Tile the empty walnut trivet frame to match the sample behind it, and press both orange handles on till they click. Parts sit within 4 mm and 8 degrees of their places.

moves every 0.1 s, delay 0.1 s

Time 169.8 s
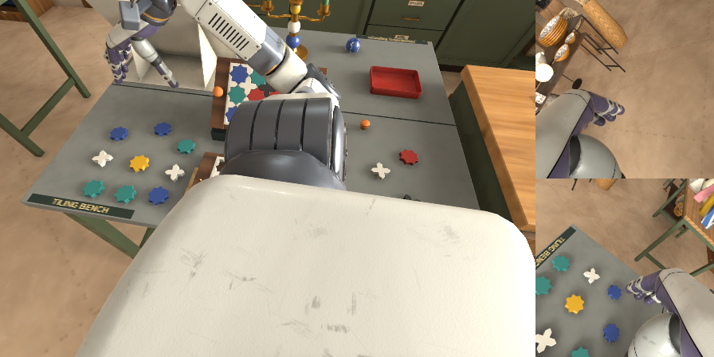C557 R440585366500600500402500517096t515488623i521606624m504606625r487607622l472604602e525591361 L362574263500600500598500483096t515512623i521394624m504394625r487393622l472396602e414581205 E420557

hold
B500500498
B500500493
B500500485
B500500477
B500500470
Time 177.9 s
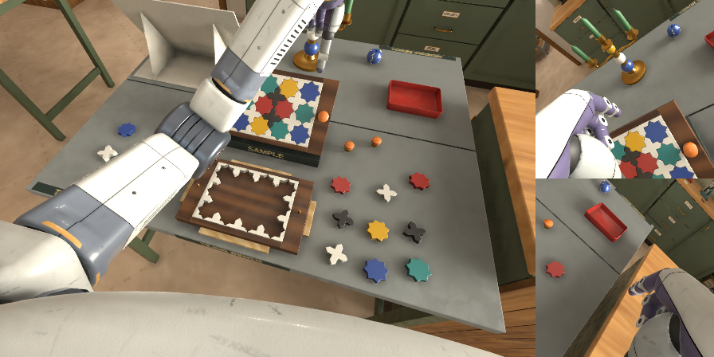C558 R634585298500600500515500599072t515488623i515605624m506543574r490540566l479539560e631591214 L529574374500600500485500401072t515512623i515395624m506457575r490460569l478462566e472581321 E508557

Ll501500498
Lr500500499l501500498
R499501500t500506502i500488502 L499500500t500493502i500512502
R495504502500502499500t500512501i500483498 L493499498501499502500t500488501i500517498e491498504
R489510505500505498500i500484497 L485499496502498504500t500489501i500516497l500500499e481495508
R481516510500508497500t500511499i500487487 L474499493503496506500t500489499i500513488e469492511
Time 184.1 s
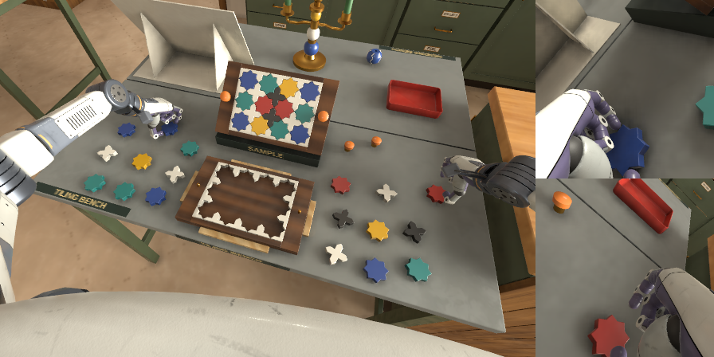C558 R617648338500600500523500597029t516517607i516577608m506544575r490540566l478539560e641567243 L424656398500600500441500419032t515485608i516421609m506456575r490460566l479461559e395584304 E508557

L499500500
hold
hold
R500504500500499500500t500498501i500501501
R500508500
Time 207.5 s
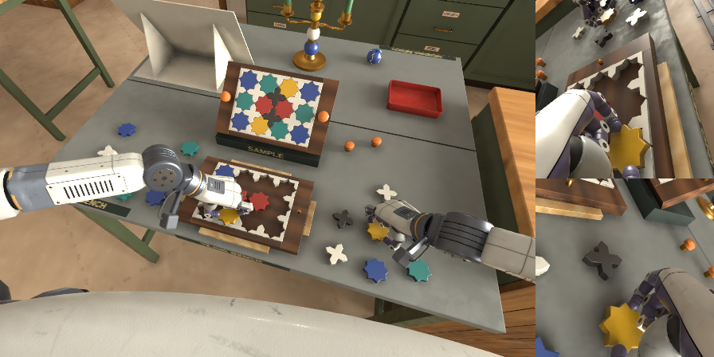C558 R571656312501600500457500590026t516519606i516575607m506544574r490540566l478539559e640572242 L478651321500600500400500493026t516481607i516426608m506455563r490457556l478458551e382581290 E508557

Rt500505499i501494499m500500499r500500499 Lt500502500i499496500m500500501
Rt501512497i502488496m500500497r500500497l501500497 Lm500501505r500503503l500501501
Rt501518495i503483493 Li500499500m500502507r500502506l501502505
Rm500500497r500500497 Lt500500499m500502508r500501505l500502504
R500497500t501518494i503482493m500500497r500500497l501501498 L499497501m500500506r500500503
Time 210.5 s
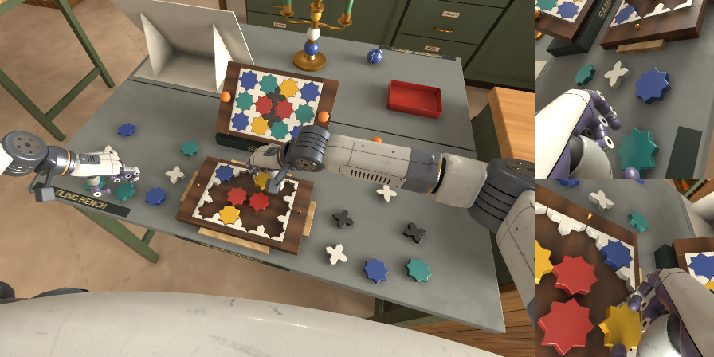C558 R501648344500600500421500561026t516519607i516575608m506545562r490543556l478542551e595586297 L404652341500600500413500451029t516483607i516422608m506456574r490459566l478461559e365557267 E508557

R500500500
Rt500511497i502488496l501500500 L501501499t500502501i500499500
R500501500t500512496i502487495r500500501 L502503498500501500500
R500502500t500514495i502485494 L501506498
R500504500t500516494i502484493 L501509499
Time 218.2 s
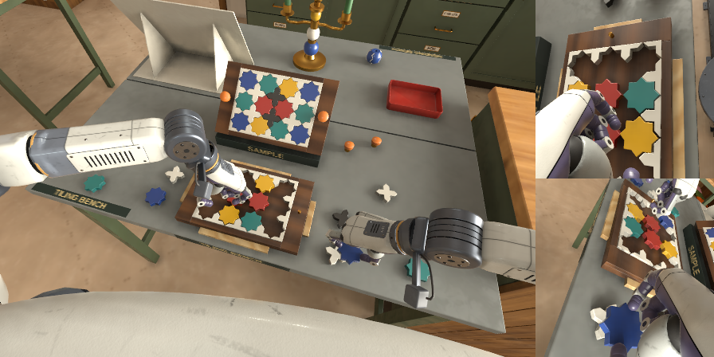C558 R546643296500600500414500552026t516519607i517575608m506545563r490541557l478542551e638570251 L473640323465592480413460472029t516484607i516423607m506457574r490460566l479461560e390576303 E508557

R465499514501503500500t501516495i503483494 L453503513509485497500
R465500514500503500500t501518494i503482492 L458504511511487492500
R465500515500503500500 L461505510511488490500
R465500515e473517532 L463505510510488489500
R465500514501502500500e472516530 L464505510509488488500
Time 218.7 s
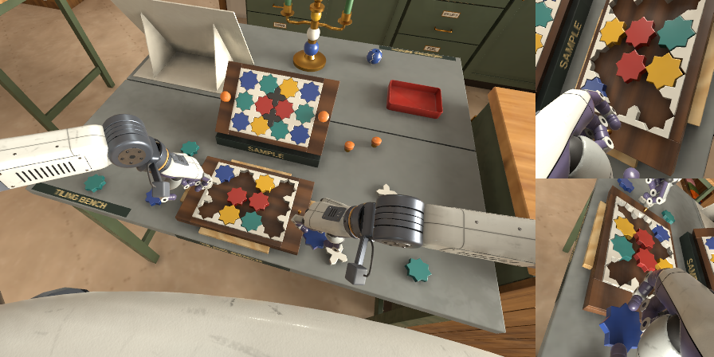C558 R528643304500600500417500556026t516519607i516575608m506545562r490543556l478542551e627582269 L450641330475596487421472445029t516484607i516423607m506457574r490460566l479461560e373567284 E508557

R465500514500503500500e470516528 L463505510509488488500
R467502513500503500500e471516522 L463508510508488489500
R471506512500503501500e472514518 L463513509507488491500
R478510509 L470518508504490494500
R487512506501501500500 L482519505502494497500
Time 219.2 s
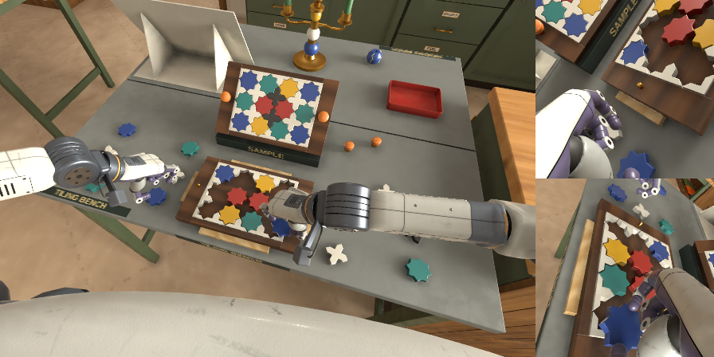C558 R511644310500600500420500560026t516519607i516575608m506545562r490543556l478542551e612590282 L433645335495600497431495428029t516484607i516423607m506457574r490460566l479461560e366557268 E508557

R494510503 L493515503
R498505501 L498507501
L500501500500500500500
hold
hold
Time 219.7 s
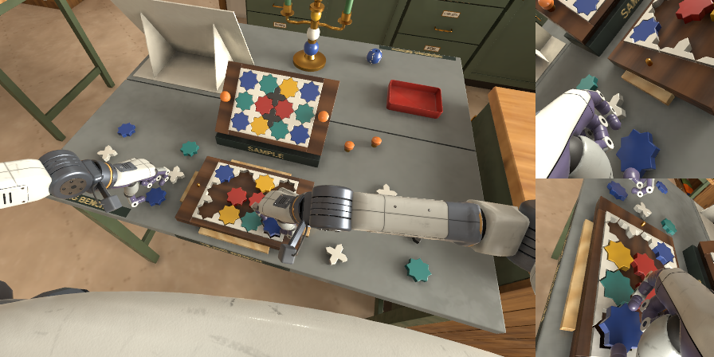C558 R506648312500600500421500561026t516519607i516575608m506545562r490543556l478542551e607593283 L427651337500600500436500423029t516484607i516423607m506457574r490460566l479461560e365557268 E508557

L501503499500499500500t500501501i499499501
R500501500 L501505498
R500503500 L501508498
R500505500 L500510499t500501500
R500506500 L500509500
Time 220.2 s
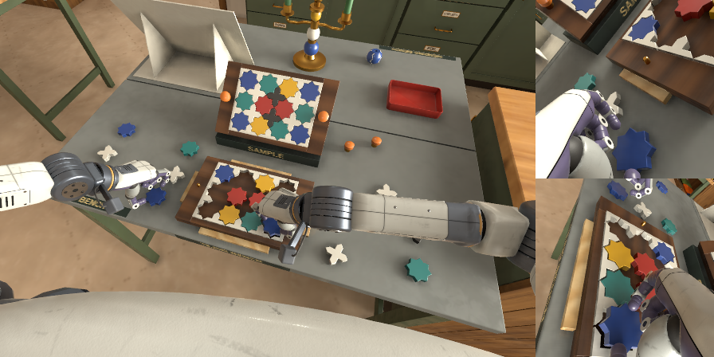C558 R506648312500600500421500561026t516519607i516575608m506545562r490543556l478542551e607593283 L427653336500600500437500422031t516484608i516422608m506457574r490460566l479461560e366558268 E508557

R500506500 L500507500
R500504500 L500504500
hold
hold
hold
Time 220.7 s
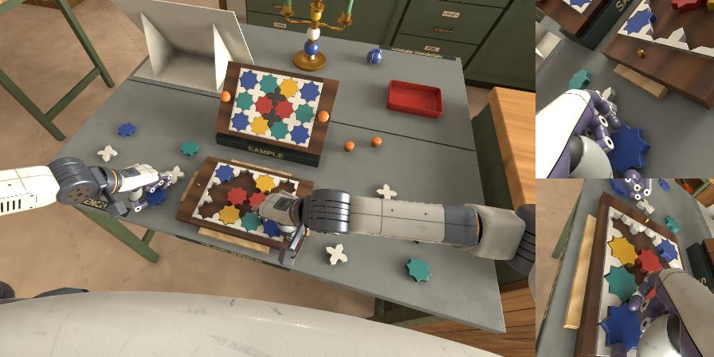C558 R506651312500600500421500561026t516519607i516575608m506545562r490543556l478542551e607594283 L427656336500600500437500422032t516485608i516422608m506457574r490460566l479461560e366560269 E508557

Rt500509497i501490497 Lt501495498i501504499
Rt499500500i500499500
Rt499498501i500502500 Lt500496499
Rt499498501i500503500 Lt500496500i500505500
Rt501498500 Li500504499m500500499
Rt501499499m500499505r500500503l501498503 Lt500490498i501510497m500500497r500500497l500500498
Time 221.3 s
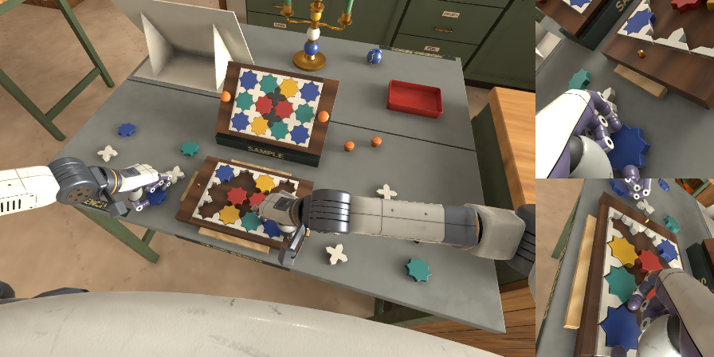C558 R506651312500600500421500561028t515518608i516577608m506545562r490543556l478542551e607594283 L427656336500600500437500422026t516481607i516425608m506457574r490460566l479461560e366560269 E508557

Rm500498507r500499504l500499503 Lt501484495i503515494l501500497
Rm500498508r500498507l500499504 L500501500t501482494i503517493m500500497r500500497
R501497500m500500506r500499504l500499502 L500497500i503518493m500500497r500500497l501499497
R503490499m500500505r500501504l501497504 L501490500t501482494m500500497r500500497
R511485497r500500502l501499504 L506480501501501500500m500500497l500500498
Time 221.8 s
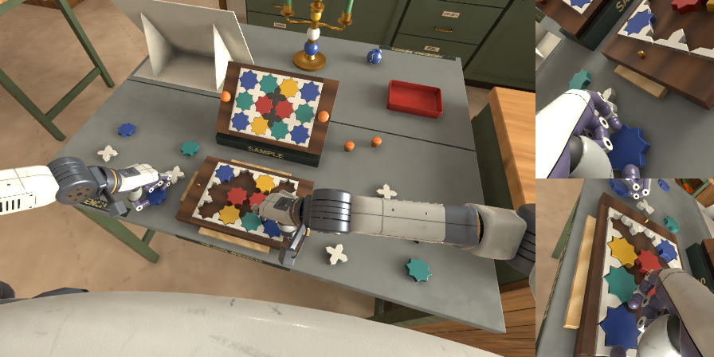C558 R507650312500600500421500561028t517517607i516577608m506543571r490541562l478540555e607594283 L427655336500600500437500422025t517481607i516425608m506456570r490460562l479460556e366560269 E508557

R522483493500501500500m500500502r500500502 L513470500500503500500t500486495i502514495m500500497r500500497l500500498
R535487489l500500502 L526471501500507500500t500491497i501509497m500500497l500500498
R545494487500501500500r500499501 L541480502500511500500t500492497m500500497r500499497l500499498
R550499486500502500500r500499501e540477463 L552491503500514500500m500500497l500499498
R551501485499502500500 L556497503500515500500t501491497r500499498e515522533
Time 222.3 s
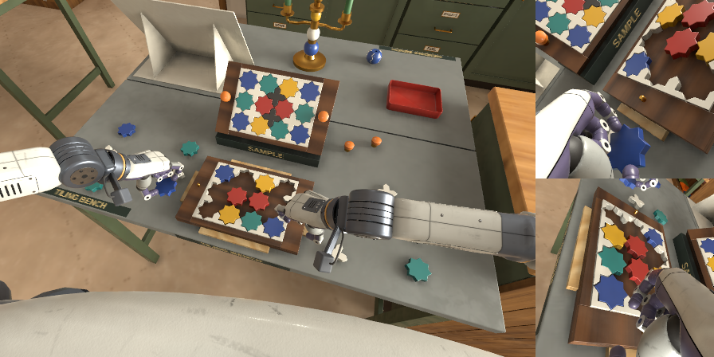C558 R523644308500600501422499562028t517517607i516577608m506543574r490541565l478539559e620587275 L440644337500600500428500430025t516481607i516425608m506456565r490459558l479460553e366559270 E508557

R551501485499502500500r500500501 L557499503500515500500t501489497i502511496m500499498r500499498e519524536
R551500485 L556500503500515500500t501487496i502513495l500499499
R552500485500502500500 L557500502500516499500t501485495i503515494r499499499
R551500485500502500500 L556499502500515499500t501484495i503516494r499498499
R552500485499502500500 L556499502500515500500t501482494i503518493
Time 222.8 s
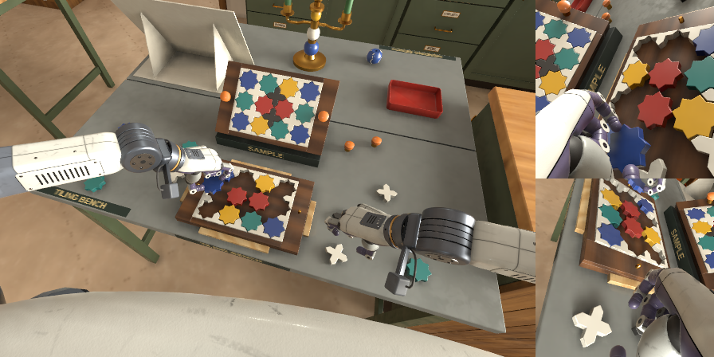C558 R550644299500600500424499565028t517517607i516577608m506543574r490540566l478539559e638572251 L470643338500600500412500453026t517481607i517425608m506455563r490458556l478458551e377572288 E508557

R552500485499502500500 L556500503500515500500
R551501485500502500500 L556500503500515500500t500484494i502516493e541514536
R551501485500502500500 L557500502500515500500t500489496i502512496m500499499e544511535
R549504486 L554501502500515500500t500488496
R543510488500501500500 L549505502500513499500t500490496i502511496
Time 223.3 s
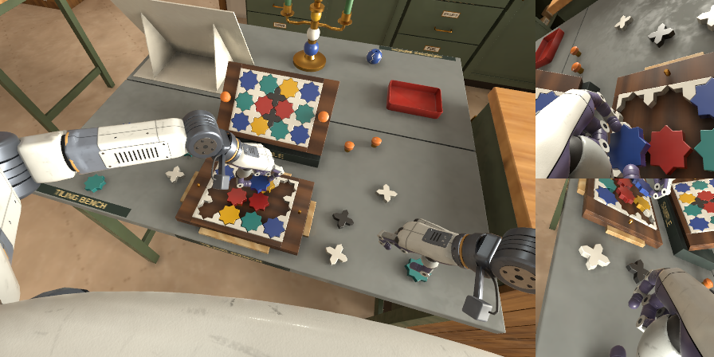C558 R577644291499600500426499568028t517517607i516577608m506543574r490540566l478539559e643556226 L500643340500600500402500479026t517481607i516425608m506455562r490457556l478458551e398581307 E508557

R532515490500501499500 L538509502500510499500t500488496i502512495
R518517494 L524512502501506500500t500486496i502514495
R508514497 L512511501501503500500t500488496i502513495
Lt500489496i502511496
R500501500 L500501500t501488496i502512496
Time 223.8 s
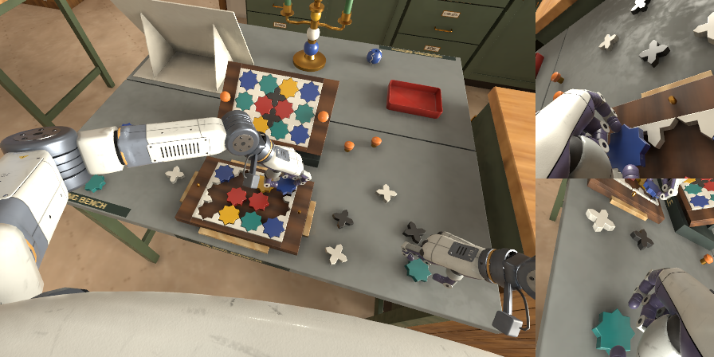C558 R589651288500600500427500569028t517517607i516577608m506543574r490540566l478539559e643552219 L514648340500600500400500492026t517481607i516425608m506454562r490457556l478458551e413586315 E508557

Lt500486496i502514495
R500500500 Lt501485495i503516494
R501502500t499498500i499501500 Lt501482494i503518493
R501504500 L500500500500501500500
R500506500 L500501500
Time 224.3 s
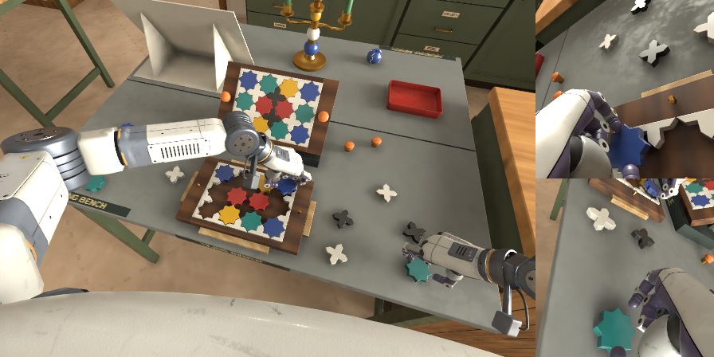C558 R589652288500600500427500568030t516516607i516578608m506543574r490540566l478539559e643552220 L514648340500600500400500493026t517481607i516425608m506454562r490457556l478458551e414586315 E508557

R500508500i500501500 L500504501
R500510500 L500506500t501484494i503516493
R500509500 L500507500t500489496i502512496
R500506500 L500505500t500492497i501509497
hold
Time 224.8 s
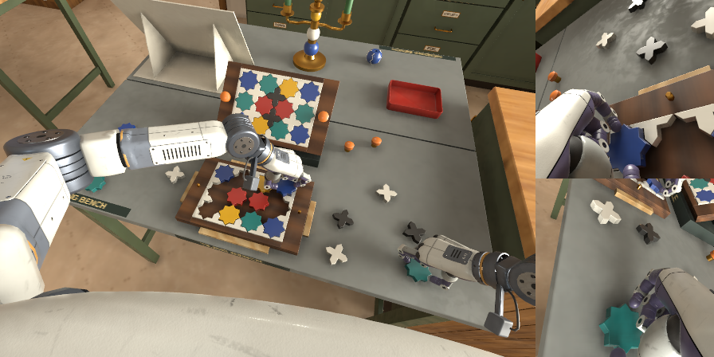C558 R589656288500600500427500568031t516515607i516579608m506543574r490540566l478539559e643554222 L514651340500600500400500493026t517481607i516425608m506454562r490457556l478458551e414587315 E508557

hold
Lt500491497
Lt500489497i502511496
Rt501505499i501495499 Lt500494498i501506498
Lt501500500i500501500
Lt499502501i500498500
Rt500501500i500498500 Li500497500
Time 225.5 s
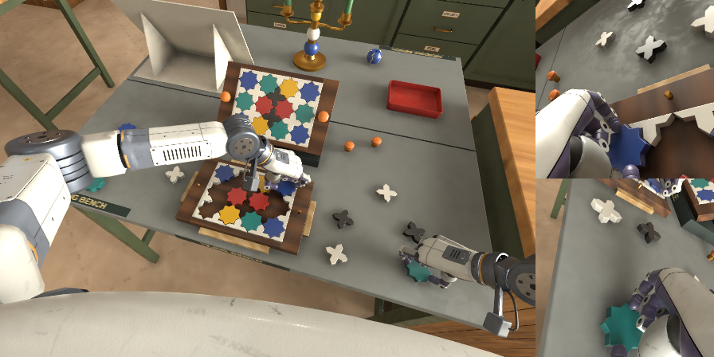C558 R589656288500600500427500568026t516519606i517575607m506543574r490540566l478539559e643554222 L514651340500600500400500493027t517481607i516425608m506454562r490457556l478458551e414588315 E508557

Rt500505499i501494499m500500499r500500499l501501499 Lt499502500m500500501
Rt501512497i502488496m500500497r500500497l501501498 Lm500501505r500501502l500500503
Rt501518495i503483494l501501497 Lm500502507r500502506l501502505
Rm500500497r500500497 Lm500502507r500502504l501503505
R500497500i503482493m500500497r500500497l501500498 L499497500m500501507r500502506l501502505
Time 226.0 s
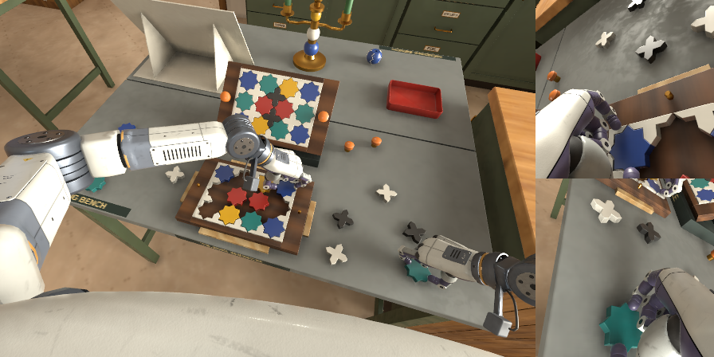C558 R589656288500600500427500568025t517519607i517575607m506543572r490541564l479540558e643554222 L514651340500600500400500493030t516483607i516422608m506456566r490458558l478459553e414588315 E508557

R499490501t501518494m500500497l500500498 L497492501m500500505r500501505l500500503
R495480503m500500497r500500497l500500498 L491486505500498500500l500500502
R489470506m500500497l500500498 L481484510500496500500m500500502l500500502
R477471511m500500497r500501497l500501498 L470487516500493500500m500500501r500500501
R462480518500499500500t501514495i502486495m500500497l500501498 L461493520500491500500r500500501e473487490
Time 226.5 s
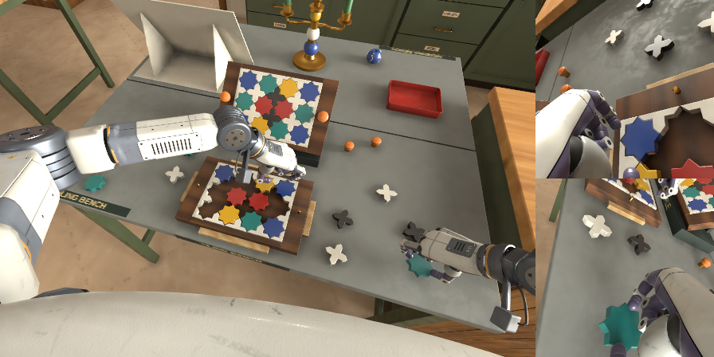C558 R587649289500600500427500568025t517519608i517575608m506543567r490540560l479540554e643552220 L510646342500600500400500491029t516483607i516422608m506457574r490460565l478461559e410585314 E508557

R453491523499498500500t500509497i501491497m500500497r500501497l500501498 L457499523500491500500
R450497525499498500500t500508497i501492497m500501498l500501498 L455501525499491500500
R450500525500498500500m500501498r500501498e494527551 L456501524499490500500
R449500524t500509497i501491497m500501499e489527554 L455500523500490500500
R449499524501498500500t501511496i502489496r500502499 L455500523500490500500
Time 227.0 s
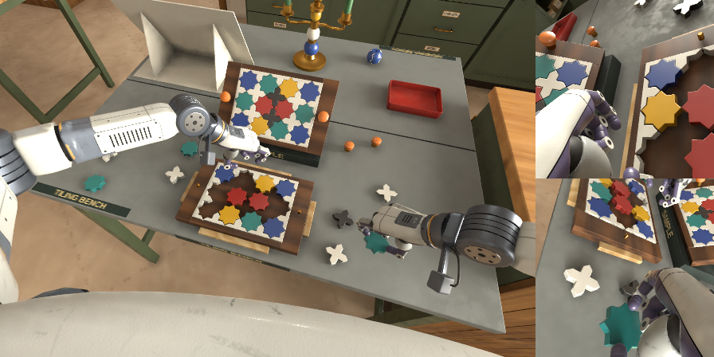C558 R561643301500600500425501566026t516519607i516575608m506544563r490542556l478541551e642563239 L486644355500600500404500472029t516483607i516422608m506457574r490460566l478461560e397580307 E508557

R449499524500498501500t501513496i502487495 L455500524500490500500
R449500525500498501500t501514496i502486495 L456500524500490500500
R449500525500498500500t501516495i503484494 L456500524500491500500e487491490
R449500524t501518494i503482493 L455500523500491500500
R449499525501498500500 L455500523500490500500
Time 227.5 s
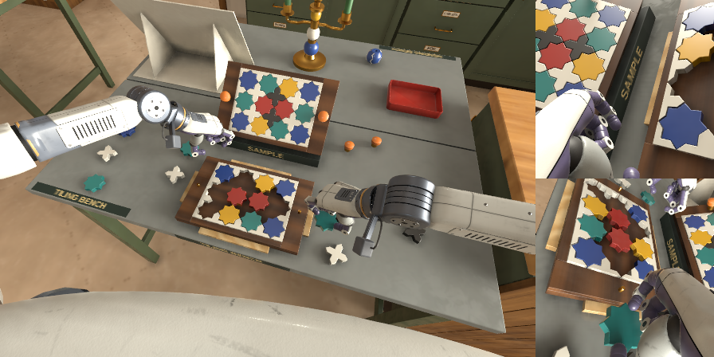C558 R537643313500600499423500563025t517519607i516575608m506545563r490543556l478542551e630577266 L465644367500600500410500457029t516483607i516422608m506457574r490460566l478461560e388576301 E508557

R452502523 L459505521500491501500
R457504521500498500500e463512535 L464510519500492501500
R466508516e470509525 L474514514500494500500
R478512511e479509514 L484517508501496500500
R489512505 L494513504
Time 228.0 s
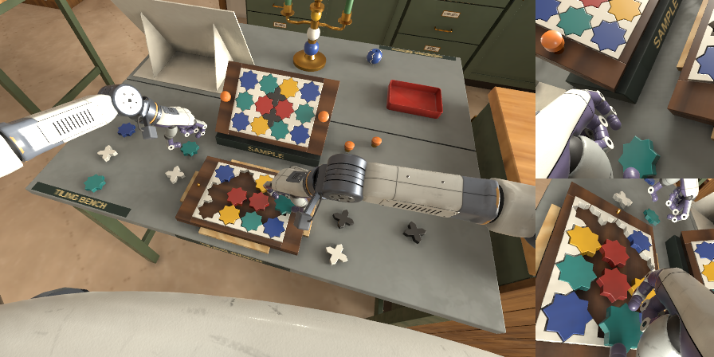C558 R513645325500600499421501561025t517519607i516575608m506545563r490543556l478542551e611585286 L445648377500600499417500444029t516483607i516422608m506457574r490460566l478461560e385576298 E508557

L499506501
Rt500514495i502487495
Rt500509497i502491497m500501499l500501499
Rt499508497i501492497
R500500500t500508497 L500501499t500502500i500499500
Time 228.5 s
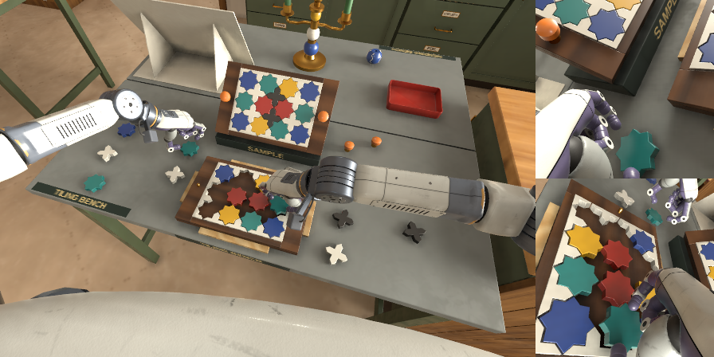C558 R510648326500600500421500561026t516519607i516575608m506545562r490543556l478542551e608587287 L443651378500600500418500443029t516483607i516422608m506457574r490460566l478461560e386577298 E508557

R500501500500499500500t500509497i501491497l501500500 L501504499
R500503500t501511496i502489496m500500501 L501507498
R500504500500499500500t500513496i502487495 L501509499
R500506500t501514496i503485495 L500509500
R500506500t501516495i503484494 L500508500
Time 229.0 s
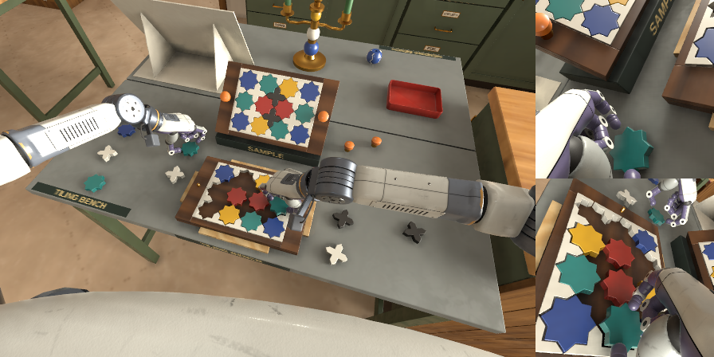C558 R510649326500600500420500560026t517519607i516575608m506546562r490543556l478542550e608587287 L443654378500600500418500443031t516485607i516421608m506457574r490460566l478461560e386578298 E508557

R500505500t501518494i503482493 L500506500
hold
hold
hold
Rt500509497i501491497 Lt500495499i500505499
Rt500500499i500499500 L500500500
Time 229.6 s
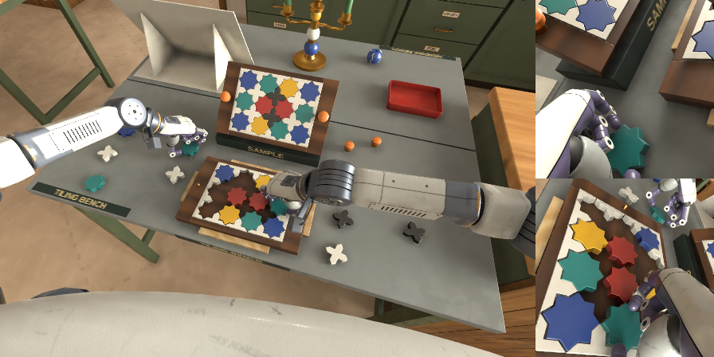C558 R510651326500600500420500560026t516519607i516575608m506546563r490543556l478542550e608588287 L444656378500600500418500443031t516485607i516421608m506457574r490460566l478461560e387580298 E508557

Rt499498500i500502500 Li500505500
Rt499498501 Lt500499500
Rt500498501 Lt501494499i501506499m500500499r500500499l501500499
Ri500502500m500499505r500498504l500498504 Lt501488497i502512495m500500497r500500497l501500497
Rt501499499i500501500m500498507l501497504 Lt502482495i503517493
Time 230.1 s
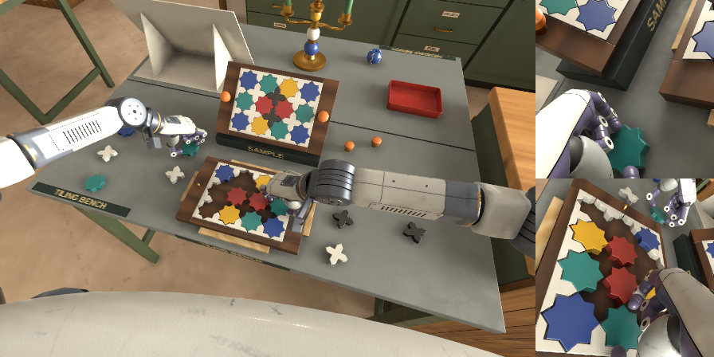C558 R510651326500600500420500560029t516517608i516577608m506546563r490543556l478542550e608588287 L444656378500600500418500443026t516482607i516426608m506457574r490460565l479461559e387580298 E508557

Rm500498507r500498507l500499504 Lt501482495m500500497r500500497
R502497500t500500499m500499506r500499504l500499502 L500498500t501481494m500500497r500500497l501500498
R503491501m500500505r500500504l500500502 L501493500i503518493m500500497l501499498
R511485502500501500500r500500502 L503485499500499500500m500500497r500500497l501499498
R522483504500503500500r500500502l500500502 L505477496m500500497r500499497l500500498
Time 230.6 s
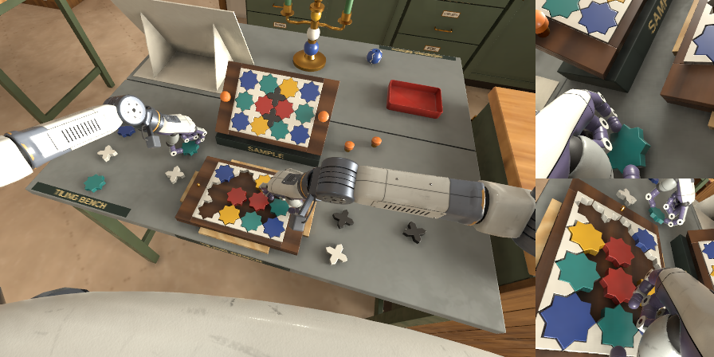C558 R511649326500600500420500560029t516517607i516577608m506543573r490541563l478540556e609587287 L444654378500600500418500443025t517481608i516426608m506457569r490460561l479460555e387579298 E508557

R535487505500504500500r500500502 L512474492500498500500t501484494i503516493m500500497l500500498e492484499
R545493507500505500500l500500502 L520475487500497500500t500489496i502512496m500500497r500499497l500500498
R552498509500505500500r500499501 L528482481499496500500t500492497i502509497m500500497l500499498
R553500509500505500500r500499501l500500502e528481475 L531492478499495500500t500490496i502511496r500499498
R553501509500506500500e526480475 L534498477500494500500t500488496i502513495m500499498l500499499
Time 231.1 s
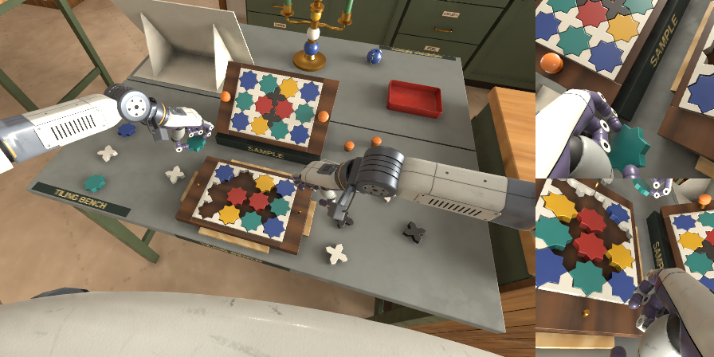C558 R533644330500600500425500566029t516517607i516577608m506544574r490541566l478540558e621580278 L453643371500600500421500438025t517481607i517425608m506456564r490459557l479459552e383573297 E508557

R552500509500506500500 L534500477500494500500t500486496i502514495r500499499l500499499
R553501509499506500500l501499501 L535500477500495499500t500484495i502516493r499499499
R553500509500506500500 L535500477500495499500t501483494i503517492m500499500
R552500509500506500500 L534500477500494500500t501482494i503518492r500499499
R552500509500505500500 L534501477499494500500r500499500
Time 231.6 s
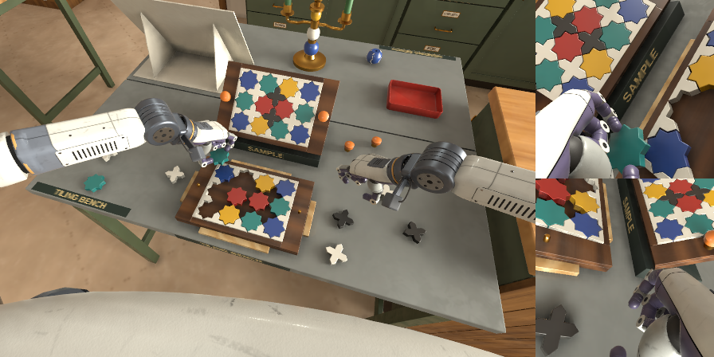C558 R561644334500600500433500574029t516517607i516577608m506544574r490540566l479539560e633571265 L471643359500600500428500431026t516481607i516425608m506455563r490458556l478458551e385576298 E508557

R549504508500505500500 L532502479499495500500
R543510507500505500500 L528506481500495500500
R532516506 L522510484500496500500
R518518504500502499500 L514512490
R508514501 L507510496500499500500
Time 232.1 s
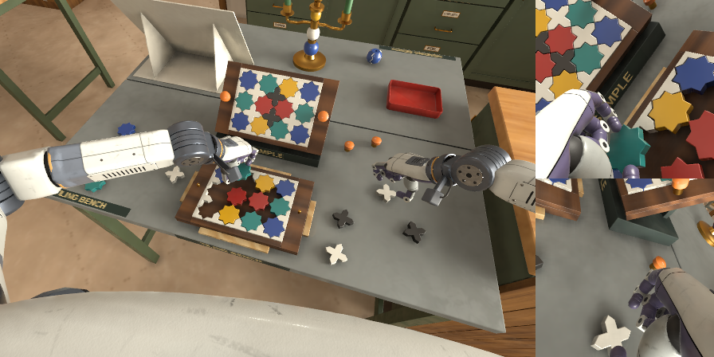C558 R582649338500600500439500579029t516517607i516577608m506544574r490540566l479539560e637567256 L485646349500600500434500425026t516481607i516425608m506455563r490457556l478458551e392584301 E508557

R502507500
hold
hold
hold
R500502501t500505500i500495500 L500500500
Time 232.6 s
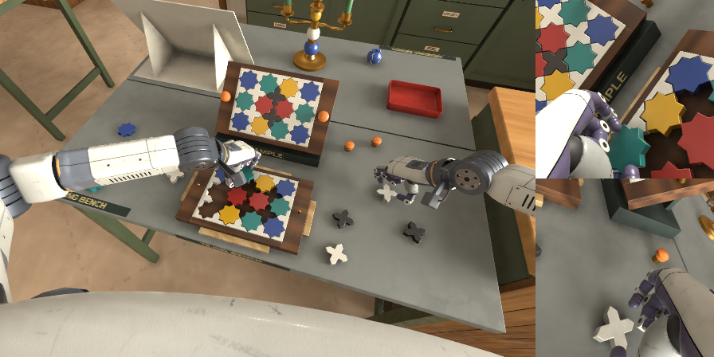C558 R584651338500600500439500579029t516517607i516577608m506544574r490540566l479539560e637569256 L487648348500600500435500424026t516481607i516425608m506455563r490457556l478458551e394586301 E508557

R500505501 L500501499500499500500
R500508500t500502500i500499500e498500505 L500503499
R500510500t501504499i501496499m500500499r500500499l500500499 L500505500
R500509500t500501500i500499500m500500501r499500500 L500506500
R500508500t500502499i501495498m500500499r500500499 L500506500
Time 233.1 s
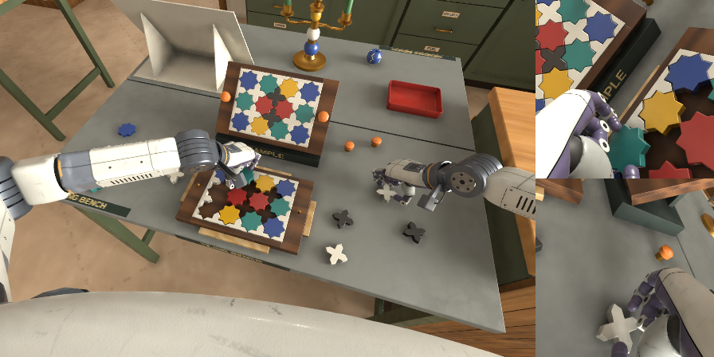C558 R584655339500600500439500579021t517522606i517573607m506544574r490540566l479539560e636569258 L487650348500600500435500424026t516481607i516425608m506455563r490457556l478458551e394587300 E508557

Rt500499500i500500501m500500501r500500501 L500504500
Ri500501500
R500500499l500500501
Ri500501500
Rt500505500i500495500 Lt500486496i502514495
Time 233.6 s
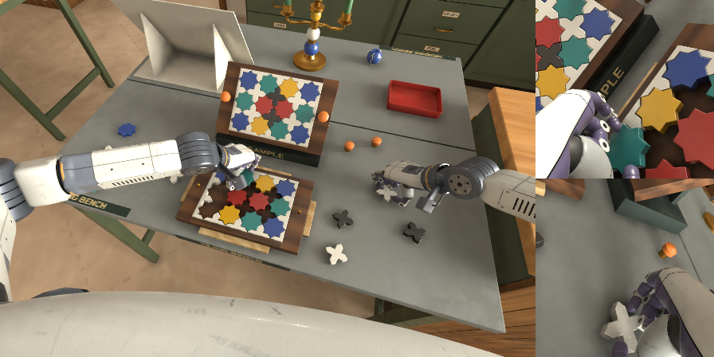C558 R584657339501600500439500579021t517522606i517572607m506544574r490540566l479539559e636570258 L486651348500600500435500424026t516481607i516425608m506455563r490457556l478458551e394588300 E508557

Lt500495499i501505499
L500500500t500501500i500499500
Ri501495500 Lt500503500i500497500
Rt500499499i500497499r500500499
Rt501506497i502491496m500500497r500500497l500501498 Lt500501500m500501503r500501502l500501501
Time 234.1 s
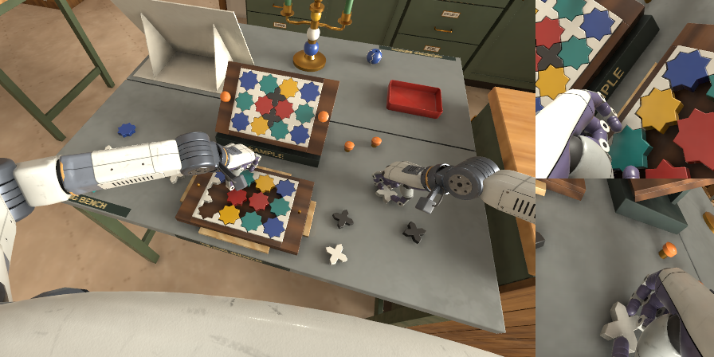C558 R584657338501600500439500579015t517526607i517567608m506544575r490540567l479539560e636570258 L487651348500600500435500424028t516482607i516424608m506455563r490457556l478458551e394588300 E508557

Rt501513495i502487493l501500497 Lm500501506r500500504l501503503
Ri502488494m500500497r500500497 Lt500500499r500501503l500501504
R500499500i502487495m500500497r500500497l501501497 L500499500m500500506r500502506l500501503
R500495500i502488495m500500497r500500497l501500497 L498494501m500500505r500502505l500499504
R499489501m500500497r500500497 L494488503500499500500m500501505l501501504
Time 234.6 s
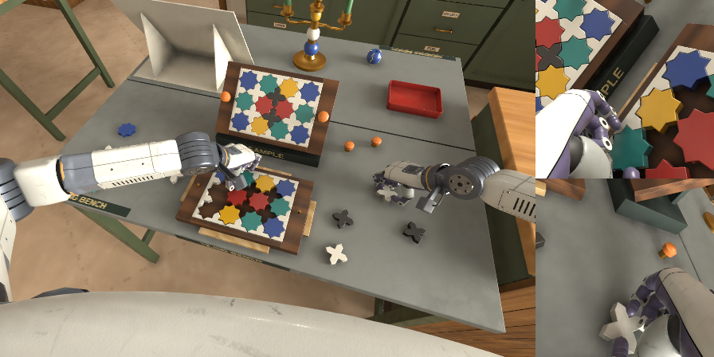C558 R584656338501600500439501579015t517526607i517566608m506544570r490540562l479540556e636570258 L486651348500600500435500424029t516483607i516423608m506456570r490459561l478460555e394588300 E508557

R496481500t501512495m500500497r500500497l500500498 L484484508500496500500r500500502l501501504
R491475500 L474485513500492500500r500500502e485484495
R481473499500501500500m500500497r500501497l500500498 L463490519500490500500
R471478499 L455496522500488500500
R464488499500502501500t501508497i502492497m500500497l500501498 L452500524500487500500
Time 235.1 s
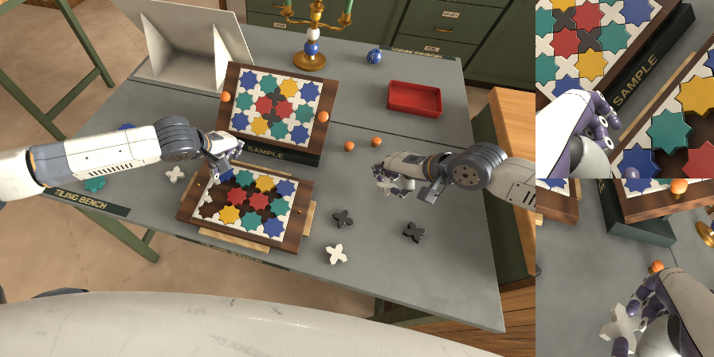C558 R578645338500600500440500580014t517526607i517567608m506544566r491540558l479540553e637567257 L474644355500600500445500417029t516483607i516423608m506457574r490460566l479461559e388581298 E508557

R460495499r499501499 L451501524500487500500
R459499498500502500500m500501498 L452500525500487500500
R458500498500502500500r499501499l500501499 L452500524500487500500
R459500498500502500500e486513521 L453500524500487501500
R459501498500502500500e484513522 L452500524500487501500e493490495
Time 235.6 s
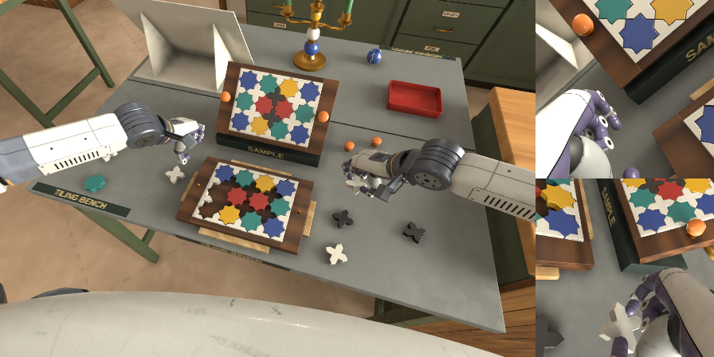C558 R557643338500600500443500582015t517526607i518567608m506545563r490541557l478541551e632572265 L448644368500600500466500406029t516483607i516423608m506457574r490460566l479461559e380576291 E508557

R459500498500502500500r500502499 L452500524500487500500e494490496
R460500498500502500500 L452500524500487500500
R460500498 L453501523500487500500
R459500498500502500500 L452500524501487500500
R459500498 L453499524501487500500
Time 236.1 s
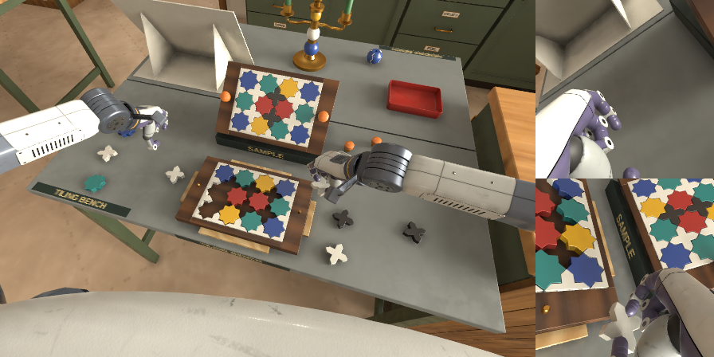C558 R535643337500600500445500584015t517526607i518567608m506545563r490543556l478541551e623580276 L423645380500600499489499401029t516483607i516423608m506457574r490460566l479461559e378572289 E508557

R458499498500502500500 L452500524500487501500
R459500498500502500500e470512522 L452500524500487501500
R460501499500502500500 L453501524500487500500
R463505499 L458506522501488500500
R469509498500501500500 L465513518501491501500
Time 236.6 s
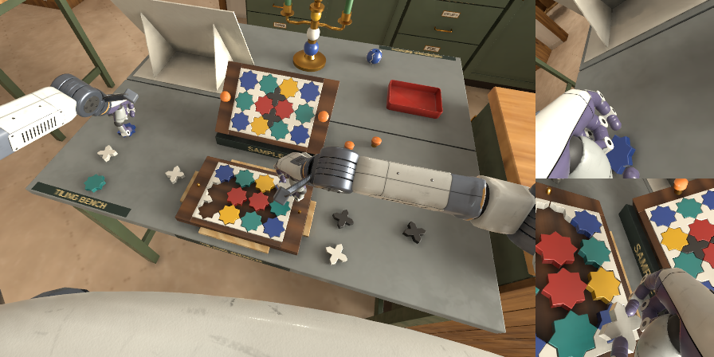C558 R514644336500600500449500586015t517526607i518567608m506545563r490543556l478541551e607588288 L398645393501600499513499401029t516483607i516423608m506457574r490460566l479461559e379573292 E508557

R479511499 L477516511500494501500
R488512499 L488516506
R496508499501501500500 L496510502
L500504500501499501500
hold
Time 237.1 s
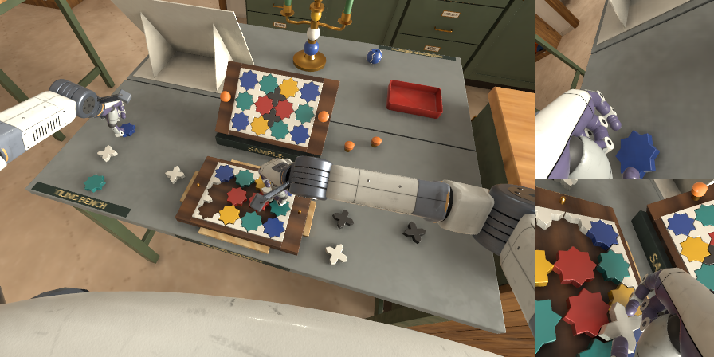C558 R506648335500600500450500586015t517526607i518567608m506545563r490543556l478541551e598593290 L390651397500600499520499402029t516483607i516423608m506457574r490460566l479461559e384577296 E508557

L500500500500500500500
hold
hold
R500500501 L501502499t499502501i499498500e499497501
R501501501 L502505498
